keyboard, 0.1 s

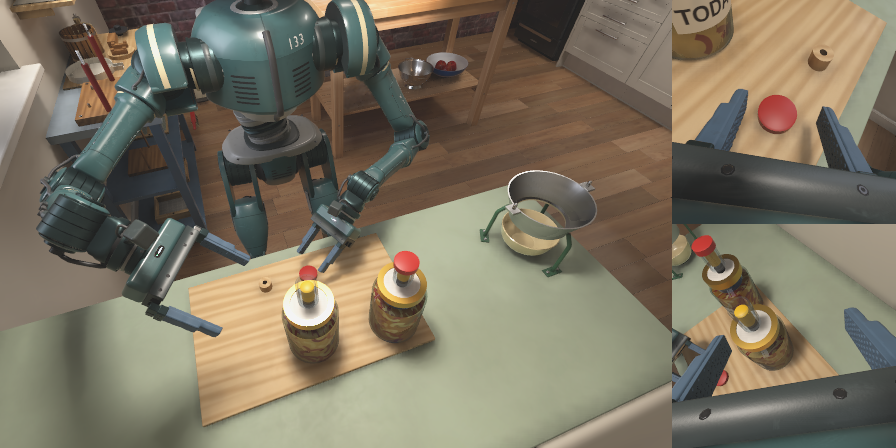R -165 456 268, 80 59 -13, -17 0 -99, 108. L -66 703 501, -59 58 -56, -69 0 72, 66. Base. Camera 1567, -1 76 65, 100 1 0

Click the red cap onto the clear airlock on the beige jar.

L> a1 f1
